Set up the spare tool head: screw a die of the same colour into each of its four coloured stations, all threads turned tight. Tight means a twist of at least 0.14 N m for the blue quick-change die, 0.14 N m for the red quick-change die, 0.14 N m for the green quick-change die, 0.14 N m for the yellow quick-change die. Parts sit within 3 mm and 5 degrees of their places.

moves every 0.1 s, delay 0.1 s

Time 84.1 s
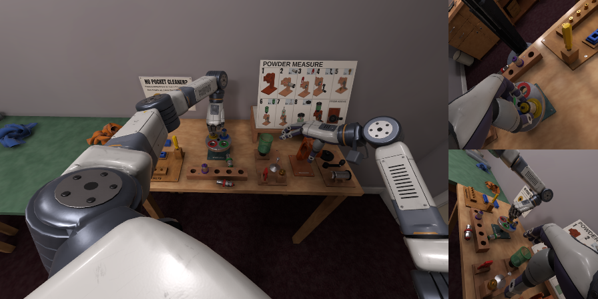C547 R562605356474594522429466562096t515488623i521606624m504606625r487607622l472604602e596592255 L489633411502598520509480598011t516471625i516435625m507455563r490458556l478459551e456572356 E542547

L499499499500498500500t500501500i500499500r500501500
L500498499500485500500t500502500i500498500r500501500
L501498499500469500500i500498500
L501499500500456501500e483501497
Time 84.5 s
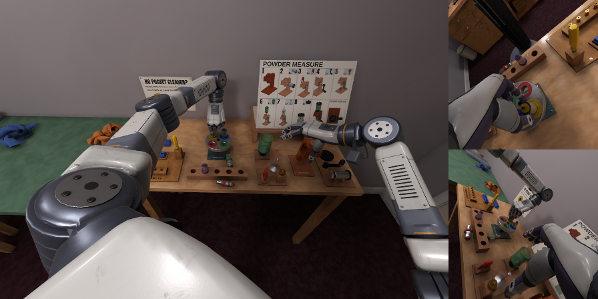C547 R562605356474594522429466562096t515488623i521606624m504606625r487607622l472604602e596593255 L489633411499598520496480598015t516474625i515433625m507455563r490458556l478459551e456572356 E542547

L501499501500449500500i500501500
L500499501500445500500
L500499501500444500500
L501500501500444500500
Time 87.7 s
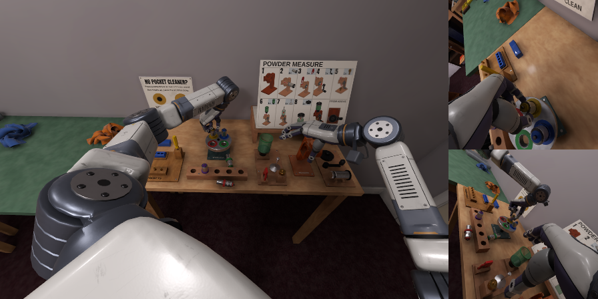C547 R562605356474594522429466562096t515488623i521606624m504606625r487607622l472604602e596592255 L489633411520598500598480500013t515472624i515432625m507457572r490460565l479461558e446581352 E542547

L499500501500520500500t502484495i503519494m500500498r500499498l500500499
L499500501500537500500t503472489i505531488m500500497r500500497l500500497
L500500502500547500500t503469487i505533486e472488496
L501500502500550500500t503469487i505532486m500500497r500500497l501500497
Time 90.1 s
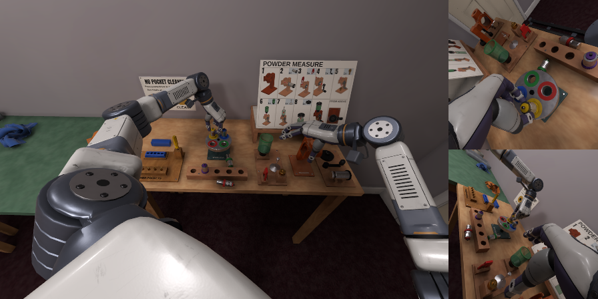C547 R562605356474594522429466562096t515488623i521606624m504606625r487607622l472604602e596592255 L489633411482598508409480537010t519471624i515436624m507455562r490457556l478459551e436574351 E542547

L500500497500516501500
L500500497500516501500
L500500497500517501500
L500500497499517501500
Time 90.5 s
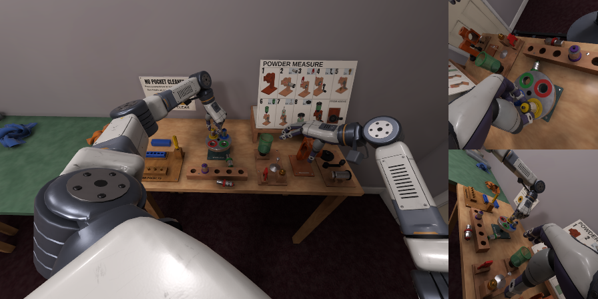C547 R562605356474594522429466562096t515488623i521606624m504606625r487607622l472604602e596592255 L489633411485598512419481556010t519471624i516436625m507455562r490457556l478459551e440575352 E542547

L500500497499516501500
L500500497499515502500
L500499498500510502500
Lt501467486
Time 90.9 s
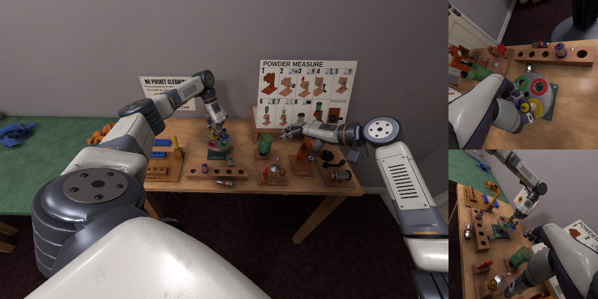C547 R562605356474594522429466562096t515488623i521606624m504606625r487607622l472604602e596592255 L489633411487598515433481572010t520471624i516436625m507455562r490457556l478459551e445575353 E542547

L499499498500501501500
hold
hold
L499500497500507501500
L499500497500514501500t499467486
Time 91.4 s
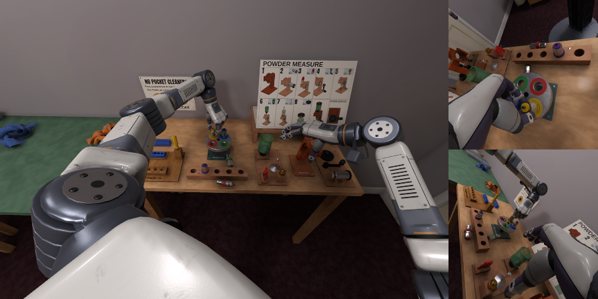C547 R562605356474594522429466562096t515488623i521606624m504606625r487607622l472604602e596592255 L489633411488598515434480573010t520471624i516436625m507455562r490457556l478459551e446574353 E542547

L499500497499517501500
L499499498499518502500e513495503
L499500498500518502500
L499500498500518502500
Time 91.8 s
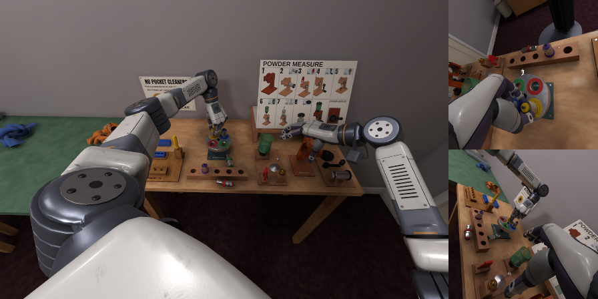C547 R562605356474594522429466562096t515488623i521606624m504606625r487607622l472604602e596592255 L489633411491598517450481585010t520471624i516436624m507455562r490457556l478459551e450574354 E542547

L498499497500518501500
L498499498500517501500t496467486i505530487
L498500498500512501500
hold
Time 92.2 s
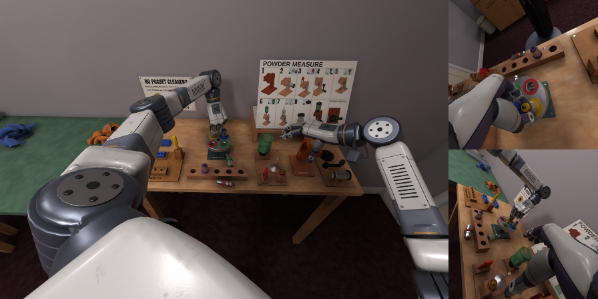C547 R562605356474594522429466562096t515488623i521606624m504606625r487607622l472604602e596592255 L489633411496598519472480594010t523470624i515436624m507455562r490457556l478459551e453573355 E542547

Lt493468486i506530486
hold
hold
L499500498500508502500
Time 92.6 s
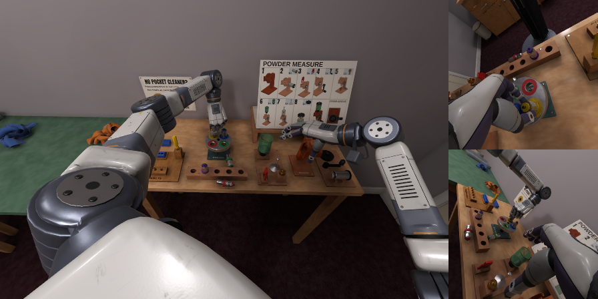C547 R562605356474594522429466562096t515488623i521606624m504606625r487607622l472604602e596592255 L490633411497598520476480595010t523470624i515436625m507455562r490457556l478459551e453573355 E542547

L498500498500515502500t492468486
L498500498500519502500
L498500498500519502500
L498499499500513502500t490468486i506531486
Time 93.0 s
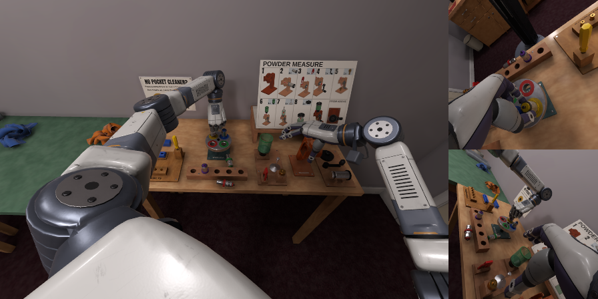C547 R562605356474594522429466562096t515488623i521606624m504606625r487607622l472604602e596592255 L489633411500598520494480598009t523470624i515436625m507455562r490457556l478459551e455572356 E542547

hold
L498500499500502502500
hold
L499500499500501501500t489468485i506531485
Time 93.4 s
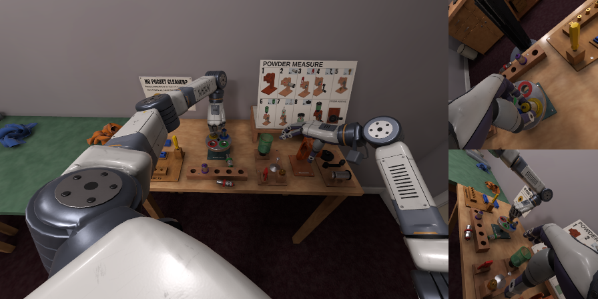C547 R562605356474594522429466562096t515488623i521606624m504606625r487607622l472604602e596592255 L489633411501598520502480598009t523470624i515436625m507455562r490457556l478459551e456572356 E542547

Lt495484495i503517495
L499499499t501500500i500500501
L502498499t500502500i500498500
L506495499502498500500t500504500i500496500
L512490497504494499500t497507500i500492500m500500502r500501502l500501501
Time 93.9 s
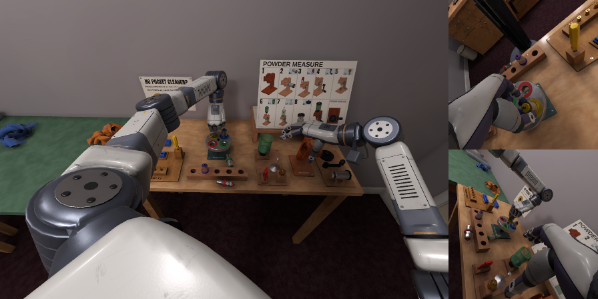C547 R562605356474594522429466562096t515488623i521606624m504606625r487607622l472604602e596592255 L489633411501598520502480598013t524472624i515435626m507455562r490457556l478459551e456572356 E542547

L515485494506490499500t493507500i500493500m500501507r501504504l501503503
L516484487509482498500t493505500i500496500m500502508r500501505l501502505e470498497
L515484478511473497500t495501500m499501507r500501503e455497492
L513491469513464495500t497499500m499500505r500499505e445498487
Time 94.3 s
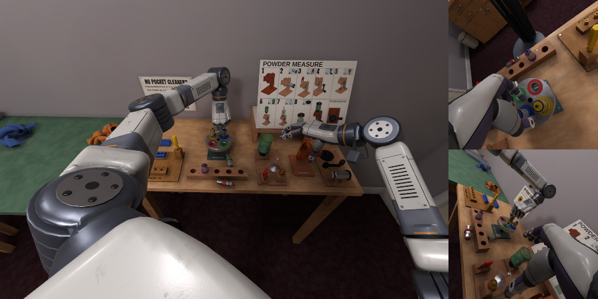C547 R562605356474594522429466562096t515488623i521606624m504606625r487607622l472604602e596593255 L495628409499596528488472595023t518480624i515428625m507457568r490460559l479461554e450572355 E542547

L514503463513458493500m500499504l500499503e446499483
L517514459512455490500m500500502
L520521458511455487500m500500501r500500502l500500503
L520523462510458486500m500500501
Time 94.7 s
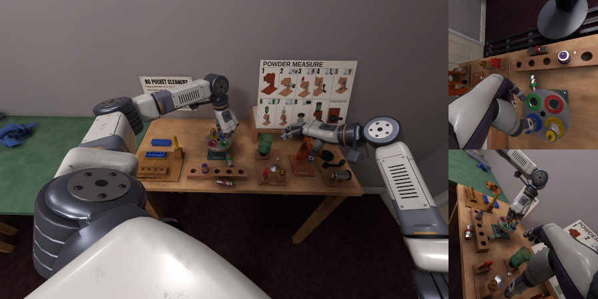C546 R562605356474594522429466562096t515488623i521606624m504606625r487607622l472604602e596593255 L501628396487590541440460569022t515479624i515428625m506457574r490459564l478460557e430571349 E542547

L518523468508463485500r500501501
L513521476506471486500r500501501
L508517485504480489500
L504512492502487493500
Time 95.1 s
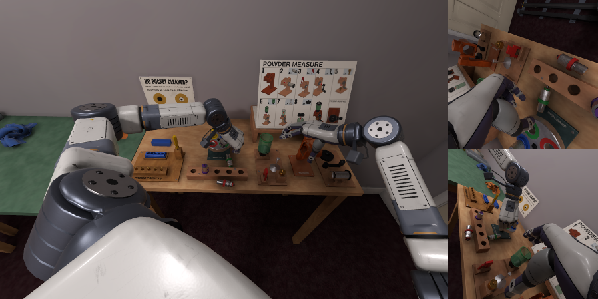C546 R562605356474594522429466562096t515488623i521606624m504606625r487607622l472604602e596593255 L507637383481588543409468525022t515479624i515428625m506457574r490459565l478461559e420571344 E542547

L502506497
hold
hold
hold
L501506499500497497500
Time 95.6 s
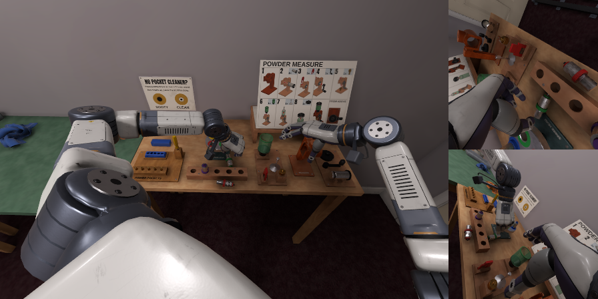C547 R562605356474594522429466562096t515488623i521606624m504606625r487607622l472604602e596592255 L508640381482589543405474514022t515479624i515428625m506457574r490460566l478461559e418572343 E542547

L501513499501492494500
L500523502502487490500
L500530505503484487500
L499532506503484486500
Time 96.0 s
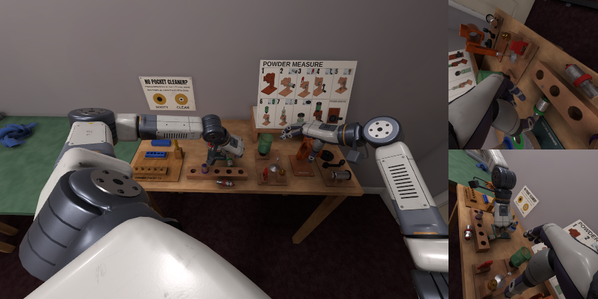C546 R562605356474594522429466562096t515488623i521606624m504606625r487607622l472604602e596592255 L508644381484589542402481504022t515479624i515428625m506457574r490460566l478461559e417574342 E542547

L498529505502485487500
L498523504501489490500
L499517502501493494500
L500510501
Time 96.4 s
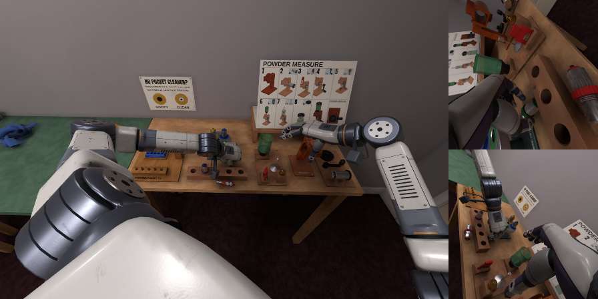C547 R562605356474594522429466562096t515488623i521606624m504606625r487607622l472604602e596592255 L508656383491590542401498484022t515479624i515428625m506457574r490460566l478461559e416580338 E542547

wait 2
L500500500500500500500
hold
Lt500495500i500504500
hold
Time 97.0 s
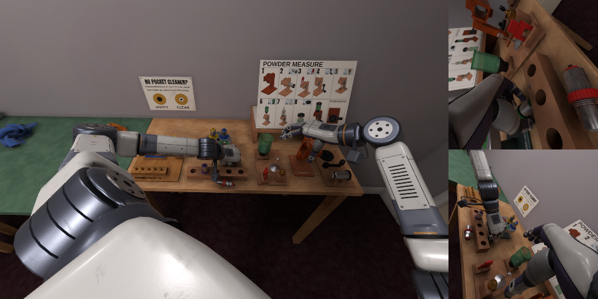C547 R562605356474594522429466562096t515488623i521606624m504606625r487607622l472604602e596592255 L508658383492590543402500482022t515479624i515428625m506457574r490460566l478461559e416582337 E542547

Li500504500
Lt500496500i500504500
Lt500496500i500504500
Li500504500
